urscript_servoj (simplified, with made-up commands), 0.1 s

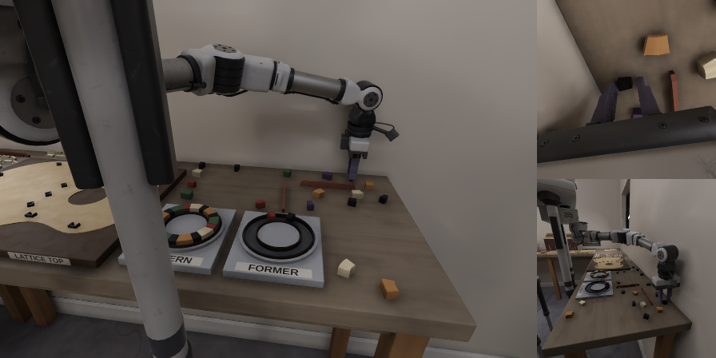R joints 38 94 106 56 83 78 16, 546 -611 886, 9 -4 -100, -94 32 -10, 30. Torso joints 673. Base. Camera -157 -253 1220, 89 -14 -44, -14 -99 2
servoj([0.6565, 1.6373, 1.8417, 0.9811, 1.4573, 1.3530, 0.2731])
rq_move(187)
set_torso([0.673])
set_base([0.000, 0.000, 0.0000])

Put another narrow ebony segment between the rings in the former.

servoj([0.6591, 1.6293, 1.8413, 0.9730, 1.4539, 1.3527, 0.2790])
